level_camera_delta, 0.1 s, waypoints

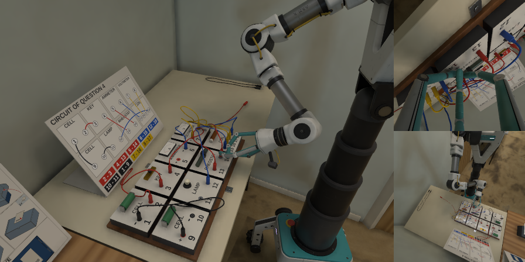R 96 645 734, -79 54 29, -60 -79 -14, 20, tips 0 -13 201, 11 11 196, 18 -10 178. Base. Camera 711, 0 60 80, 100 0 0

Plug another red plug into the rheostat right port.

R502501503500500500495t500510497i505502499m499500500 B500500500
